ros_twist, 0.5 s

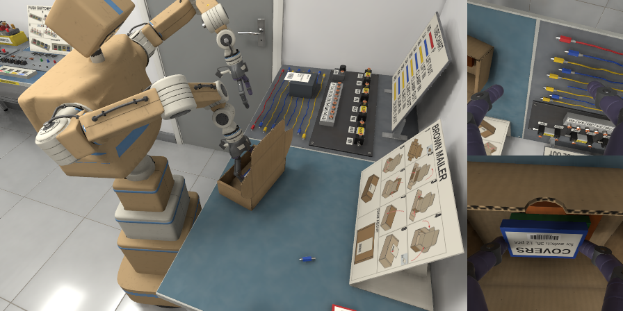R 475 -82 892, 38 -22 -90, 51 86 0, 79, tips 0 -50 146, 0 46 146. L 444 198 1020, 30 -14 -94, 4 99 -13, 97, tips 0 57 146, 0 -56 147. Base. Camera 540 -775 1643, -13 72 -69, 99 11 -8

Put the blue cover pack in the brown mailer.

right_twist: {linear: {x: 0.000, y: 0.000, z: 0.000}, angular: {x: 0.00, y: 0.00, z: 0.00}}
right_gripper: {position: 0.105}
right_thumb: {thumb_x: 0.000, thumb_y: -0.054, thumb_z: 0.001}
right_index: {index_x: 0.000, index_y: 0.074, index_z: 0.006}
left_twist: {linear: {x: 0.000, y: 0.000, z: 0.000}, angular: {x: 0.00, y: 0.00, z: 0.00}}
left_gripper: {position: 0.097}
left_thumb: {thumb_x: 0.000, thumb_y: 0.000, thumb_z: 0.000}
left_index: {index_x: 0.000, index_y: 0.000, index_z: 0.000}
cmd_vel: {linear: {x: 0.000, y: 0.000}, angular: {z: 0.000}}
